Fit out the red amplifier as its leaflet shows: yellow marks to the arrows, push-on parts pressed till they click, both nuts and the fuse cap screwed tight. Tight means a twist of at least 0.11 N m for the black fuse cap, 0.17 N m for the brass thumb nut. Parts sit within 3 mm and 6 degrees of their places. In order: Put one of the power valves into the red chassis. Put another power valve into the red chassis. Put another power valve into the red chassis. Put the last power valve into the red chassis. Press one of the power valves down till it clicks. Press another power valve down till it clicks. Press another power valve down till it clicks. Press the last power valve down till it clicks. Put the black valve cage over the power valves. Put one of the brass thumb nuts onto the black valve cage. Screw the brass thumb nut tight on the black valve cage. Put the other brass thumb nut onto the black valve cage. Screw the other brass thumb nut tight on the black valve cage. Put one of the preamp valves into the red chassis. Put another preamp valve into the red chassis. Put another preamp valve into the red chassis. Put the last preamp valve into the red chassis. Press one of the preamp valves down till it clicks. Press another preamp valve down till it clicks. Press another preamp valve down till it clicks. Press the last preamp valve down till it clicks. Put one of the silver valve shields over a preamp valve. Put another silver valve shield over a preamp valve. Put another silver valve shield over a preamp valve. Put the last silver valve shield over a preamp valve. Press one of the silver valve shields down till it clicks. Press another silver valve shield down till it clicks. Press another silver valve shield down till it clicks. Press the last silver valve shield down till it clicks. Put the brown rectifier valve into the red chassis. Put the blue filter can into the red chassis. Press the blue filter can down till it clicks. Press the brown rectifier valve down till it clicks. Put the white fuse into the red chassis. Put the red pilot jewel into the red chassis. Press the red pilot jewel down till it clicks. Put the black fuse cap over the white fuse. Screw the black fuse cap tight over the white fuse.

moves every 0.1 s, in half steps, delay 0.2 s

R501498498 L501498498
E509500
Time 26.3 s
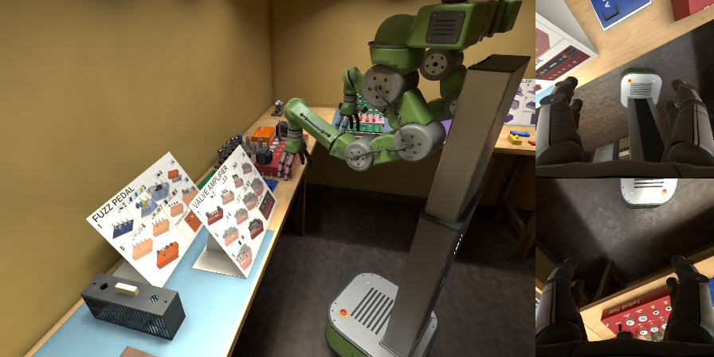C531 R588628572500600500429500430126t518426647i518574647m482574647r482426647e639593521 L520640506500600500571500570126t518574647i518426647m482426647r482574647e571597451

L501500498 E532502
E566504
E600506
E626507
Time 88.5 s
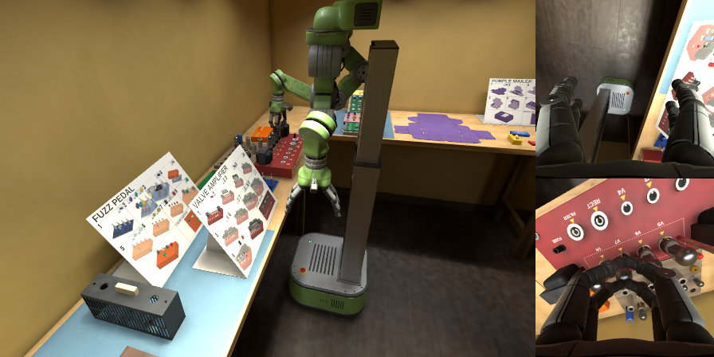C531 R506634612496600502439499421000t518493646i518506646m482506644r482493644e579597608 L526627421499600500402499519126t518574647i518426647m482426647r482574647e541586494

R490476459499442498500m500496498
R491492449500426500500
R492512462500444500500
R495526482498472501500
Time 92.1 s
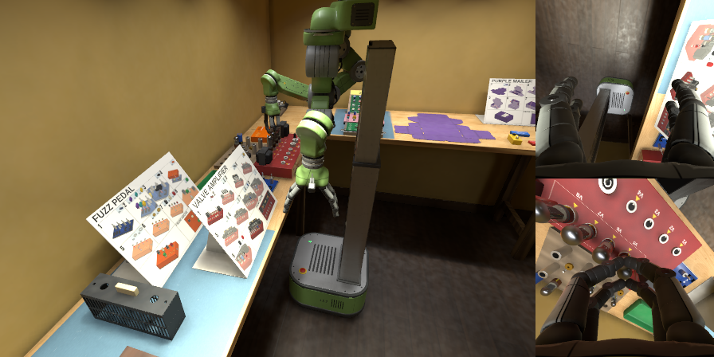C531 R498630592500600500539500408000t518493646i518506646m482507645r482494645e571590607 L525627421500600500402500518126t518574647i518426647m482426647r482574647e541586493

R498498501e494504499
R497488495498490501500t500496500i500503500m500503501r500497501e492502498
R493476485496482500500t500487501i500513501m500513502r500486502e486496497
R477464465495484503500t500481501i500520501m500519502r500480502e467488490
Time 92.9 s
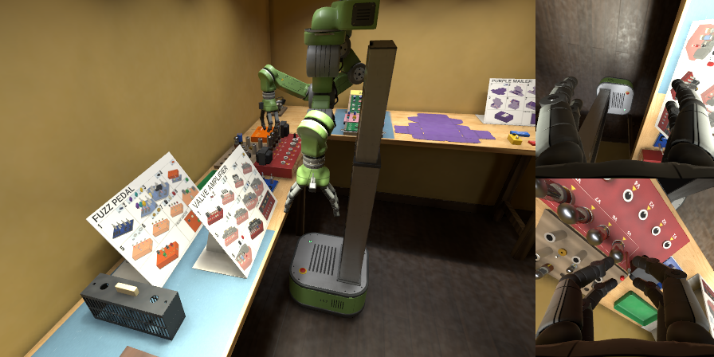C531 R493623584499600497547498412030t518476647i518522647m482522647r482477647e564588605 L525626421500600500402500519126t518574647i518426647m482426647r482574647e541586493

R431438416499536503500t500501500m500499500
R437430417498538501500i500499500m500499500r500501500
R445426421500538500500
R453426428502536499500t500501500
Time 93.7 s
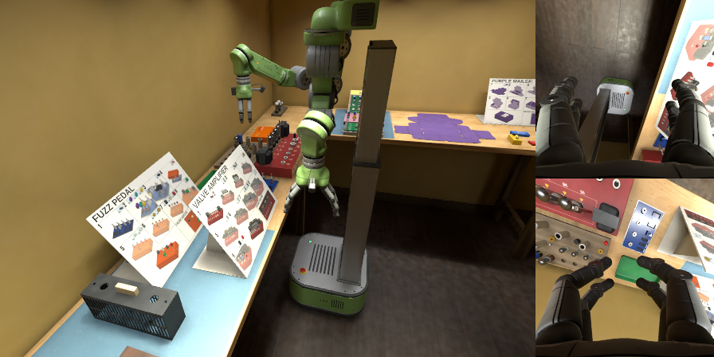C531 R469599552499600499506500400034t518475646i518525647m482525647r482475647e532563585 L525627421500600500402500518126t518574647i518426647m482426647r482574647e541586494

hold
hold
hold
hold
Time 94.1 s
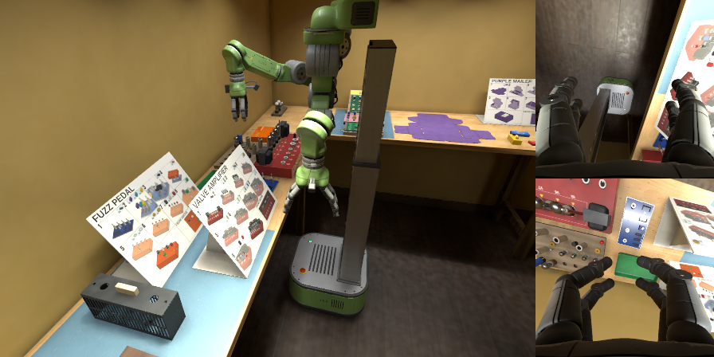C531 R465594545501600500495500400033t518476646i518525647m482524647r482476647e528558581 L525627421500600500402500518126t518574647i518426647m482426647r482574647e541586494

R501500502500502500500
B500501500
B500504500
B500509500
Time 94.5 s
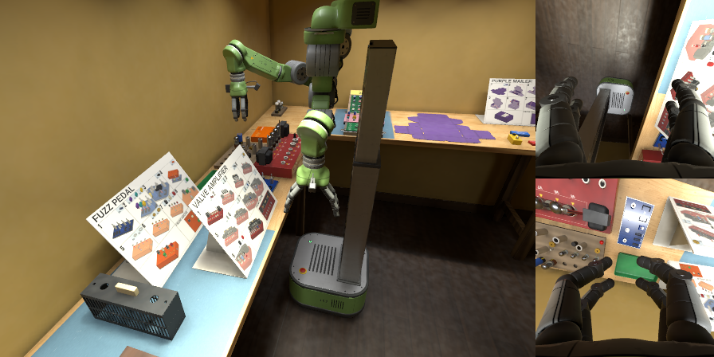C531 R465594546500600500494500400033t518476646i518525647m482524647r482476647e527558582 L525627421500600500402500518126t518574647i518426647m482426647r482574647e541586494

B500514500
B499519500
B499524500
B500528500
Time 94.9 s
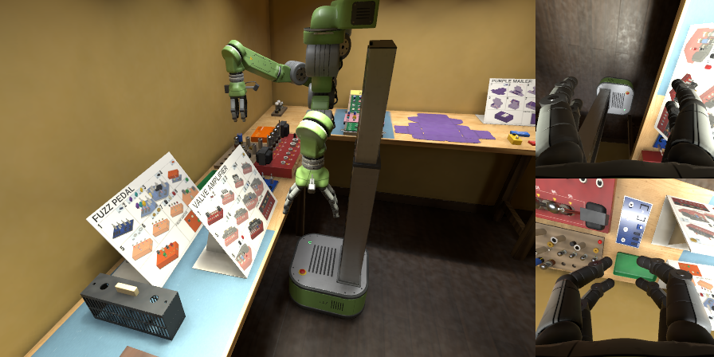C531 R464594543500600500494500400033t518476646i518525647m482524647r482476647e526558578 L524626419500600499402500518126t518574647i518426647m482426647r482574647e540586490

B500532500
B500536500
B500540500
B500543500
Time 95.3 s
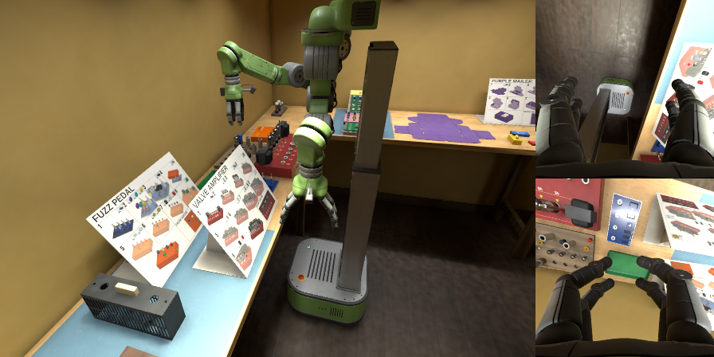C531 R461594532500600500494500400033t518476646i518525647m482524647r482476647e523558567 L521627407500600500402500518126t518574647i518426647m482426647r482574647e536586479

B499546500
B499550500
B500553500
B500555500
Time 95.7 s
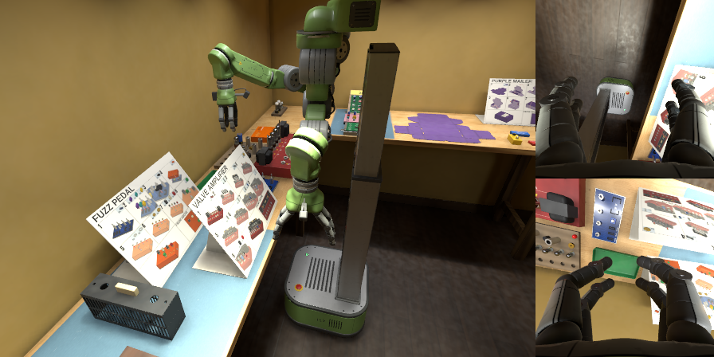C531 R455594515500600500494500400033t518476646i518525647m482524647r482476647e518558550 L516627390500600500402500518126t518574647i518426647m482426647r482574647e531586462

B500557500
B499558500
B499560500
B500561500
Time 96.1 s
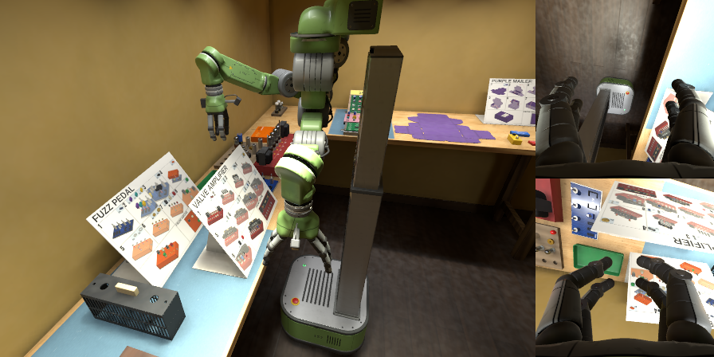C531 R449594492500600500494500400033t518476646i518525647m482524647r482476647e511558528 L509627368500600500402500518126t518574647i518426647m482426647r482574647e525586440

B500561501
B500561501
B499561500
B499560500
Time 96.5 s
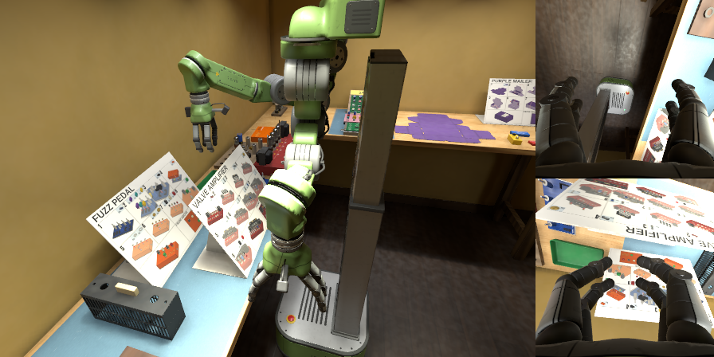C531 R441594468500600500494500400033t518476646i518525647m482524647r482476647e504558504 L502627343500600500402500518126t518574647i518426647m482426647r482574647e517586416

B499559500
B500558500
B500557500
B500554500
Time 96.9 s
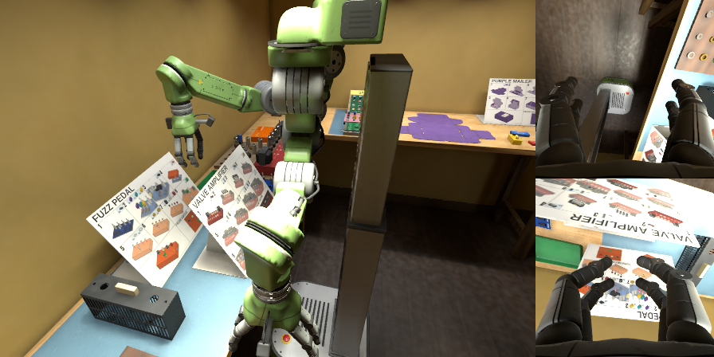C531 R434594446500600500494500400033t518476646i518525647m482524647r482476647e497558480 L495627322500600500402500518126t518574647i518426647m482426647r482574647e510586392

B499551500
B500548500
B500546500
B500542500
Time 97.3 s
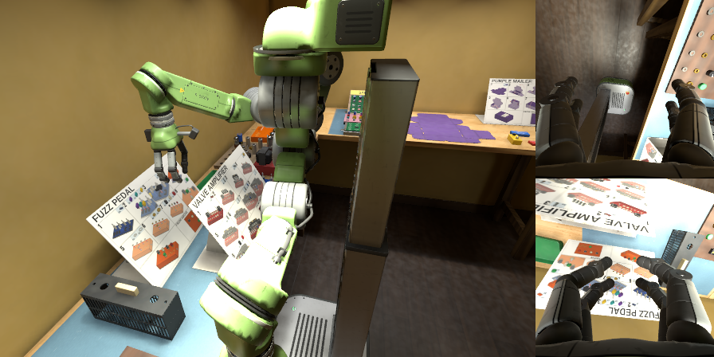C531 R427594421501600500494500400033t518476646i518525647m482524647r482476647e490558458 L488627297500600500402500518126t518574647i518426647m482426647r482574647e503586370

B499539500
B500535500
B500531500
B500526500
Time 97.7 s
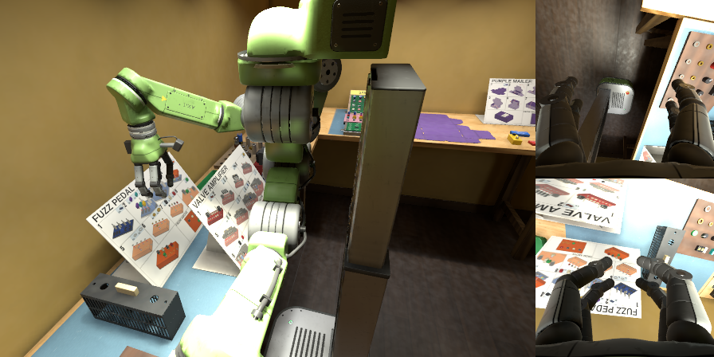C531 R422594406500600500494500400033t518476646i518525647m482524647r482476647e485558440 L483627281500600500402500518126t518574647i518426647m482426647r482574647e498586352

B500521500
B500517500
B500512500
B500507500
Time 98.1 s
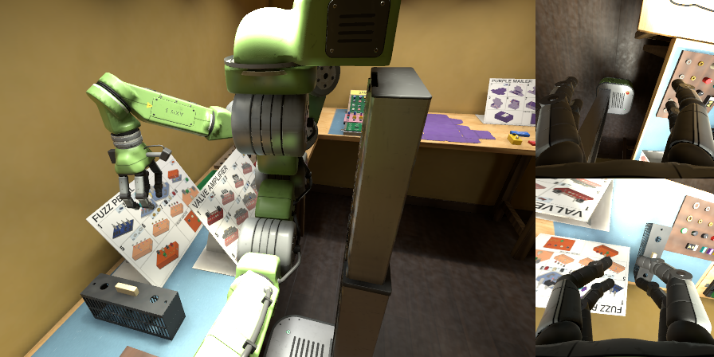C531 R418594393500600500494500400033t518476646i518525647m482524647r482476647e481558429 L479627268500600500402500518126t518574647i518426647m482426647r482574647e495586341

hold
hold
R503500501
R496506493500502500500
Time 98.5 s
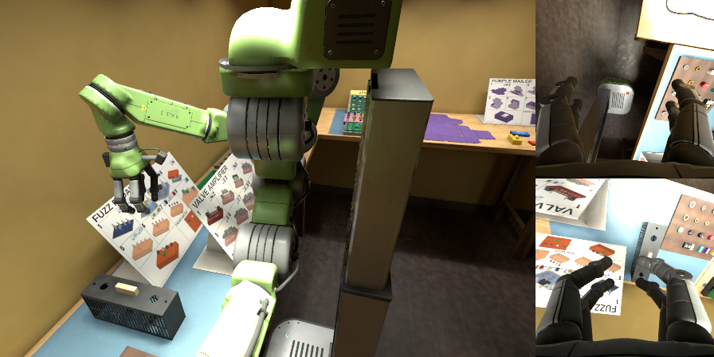C531 R417594390500600500494500400033t518476646i518525647m482524647r482476647e480558426 L478627265500600500402500518126t518574647i518426647m482426647r482574647e494586338

R487518480500506500500e483506485
R476542466500510500500e478512481
R467564457500512500500
R463580453499514503500
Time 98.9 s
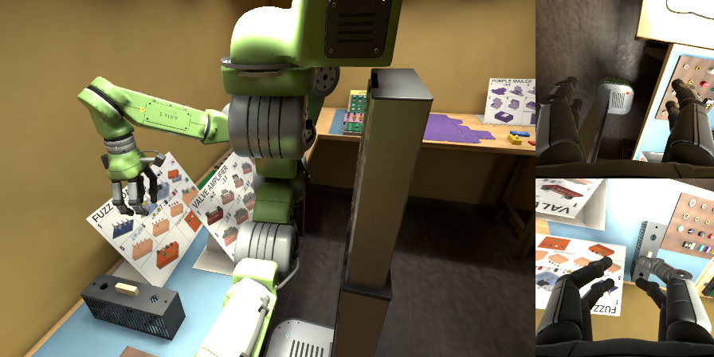C531 R416596388501600500492500400033t518476646i518525647m482524647r482476647e478559424 L478626266500600500402500518126t518574647i518426647m482426647r482574647e494586338

R461590451499516503500
R463598453498516504500
R464596454498514504500
R471586462498512504500
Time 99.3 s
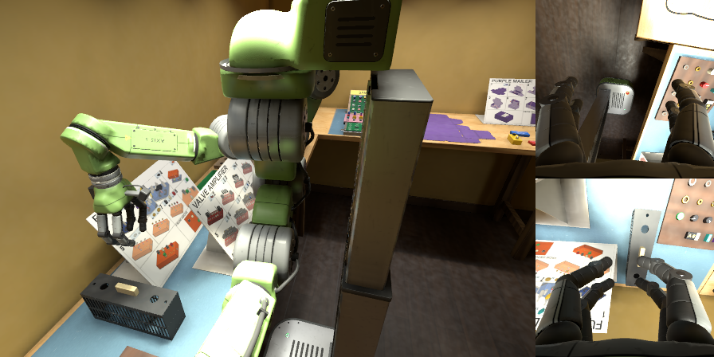C531 R408612378501600501482501402033t518476646i518525647m482524647r482476647e471566418 L478627265500600500402500518126t518574647i518426647m482426647r482574647e494586338

R478570469497508502500
R488550481497506502500
R495532492
R499518498
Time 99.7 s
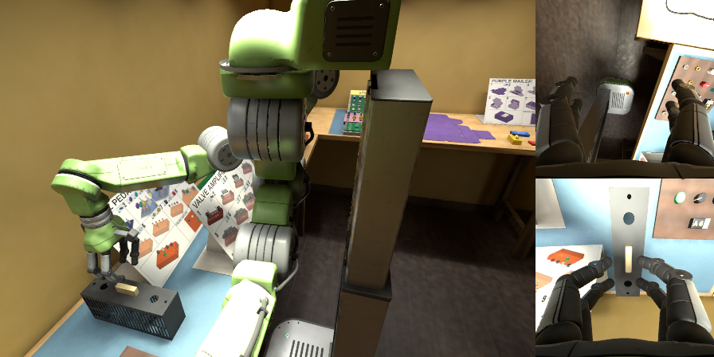C531 R401630369501600501474501403033t518476646i518525647m482524647r482476647e465570412 L478627265500600500402500518126t518574647i518426647m482426647r482574647e494586338

R501508502
hold
hold
hold
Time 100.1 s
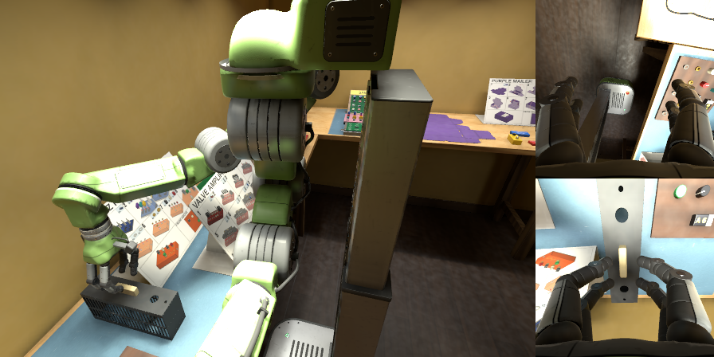C531 R400635368501600500473500404033t518476646i518525647m482524647r482476647e464571411 L478627265500600500402500518126t518574647i518426647m482426647r482574647e494586338

hold
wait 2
R505496504
hold
R504498502
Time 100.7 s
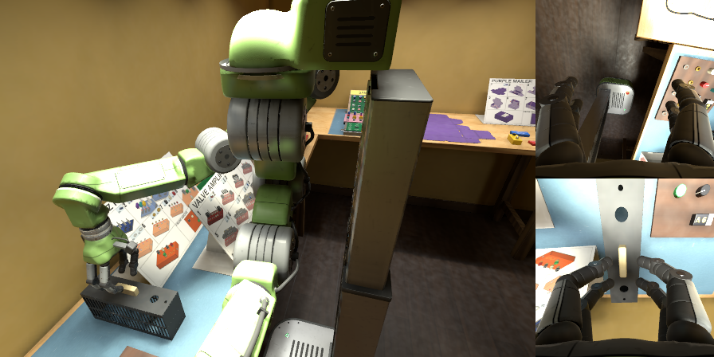C531 R400635368500600500473500404033t518476646i518525647m482524647r482476647e464571411 L478627265500600500402500518126t518574647i518426647m482426647r482574647e494586338

hold
hold
R504512502
R508524505501500502500
R508532505
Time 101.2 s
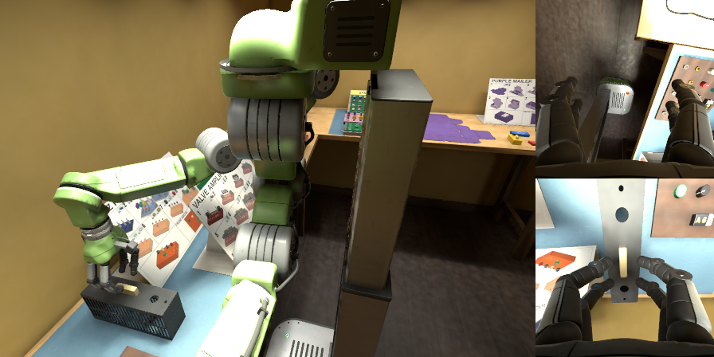C531 R400635368500600500473500404033t518476646i518525647m482524647r482476647e465571411 L478627265500600500402500518126t518574647i518426647m482426647r482574647e494586338

R505532504
R504530502
R504526502500502500500
R502514503
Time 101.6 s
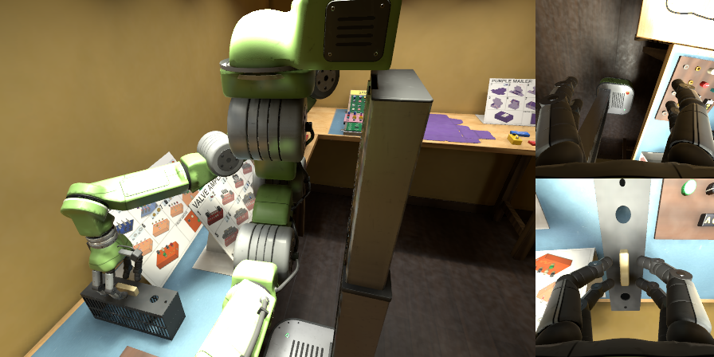C531 R401643369500600500473500404033t518476646i518525647m482524647r482476647e465573411 L478627265500600500402500518126t518574647i518426647m482426647r482574647e494586338

R504504502
R504500502
hold
hold
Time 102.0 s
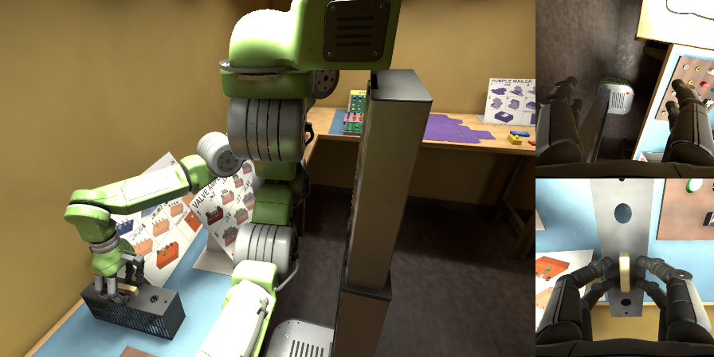C531 R401646369500600500472500404033t518476646i518525647m482524647r482476647e465574411 L478627265500600500402500518126t518574647i518426647m482426647r482574647e494586338

Rt500502500i500497500m500497500r500503500
Rt500508500i500491500m500491500r500509500
Rt500511500i500488500m500488500r500512500
Rt500503499i500494498m500494498r500505498
Rt500515494i500477490m500477490r500523490
Rt500503500i500497500m500497500r500503500
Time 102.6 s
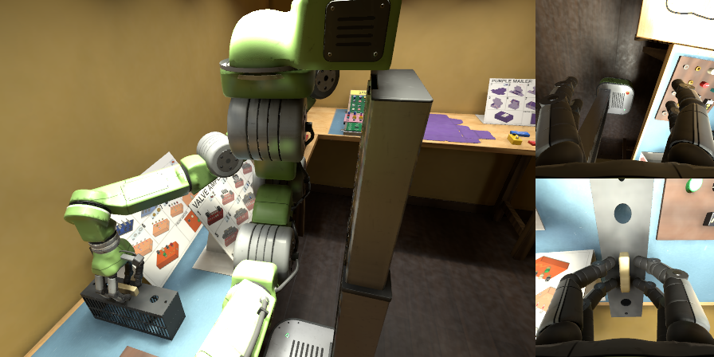C531 R400646369500600500472500404020t518482646i518518647m482518647r482482647e465574411 L478627265500600500402500518126t518574647i518426647m482426647r482574647e494586338

Rt500509497i500486495m500486495r500514495
Rt500521490i500469483m500468482r500532482
R504496502t500533478i500455464m500454463r500546463
R504484502t500531480i500457467m500456466r500544466
